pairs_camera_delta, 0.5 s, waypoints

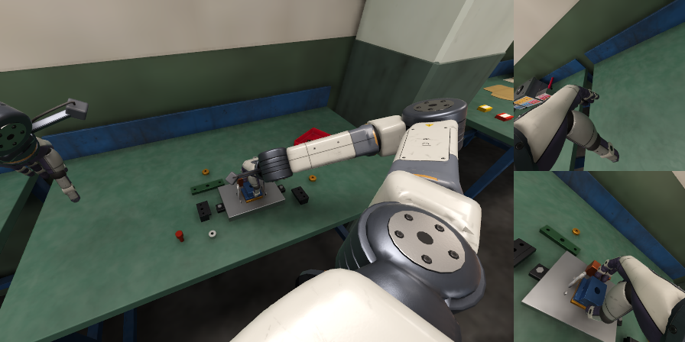R -18 49 697, -3 67 74, -38 -69 61, 54, tips 15 12 124, 25 82 126, 6 81 125, -10 43 56, -22 41 51. L -412 24 458, 0 73 68, 72 47 -51, 96, tips 15 12 123, 21 -106 124, 4 -106 125, -13 -107 122, -28 -104 102. Base. Head -46 43. Camera 582, 0 -73 -68

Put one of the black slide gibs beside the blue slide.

R: position x=+1 y=-11 z=-10 grip=+11 thumb thumb_x=+0 thumb_y=-5 thumb_z=+0 index index_x=-1 index_y=+5 index_z=+0 middle middle_x=+0 middle_y=+8 middle_z=+0 ring ring_x=+0 ring_y=-2 ring_z=+8 little little_x=+0 little_y=-2 little_z=+7 | L: position x=+0 y=+0 z=+0 | base forward=+0 left=+0 turn_left=+0.0 | head pan=+0.0 tilt=-0.1
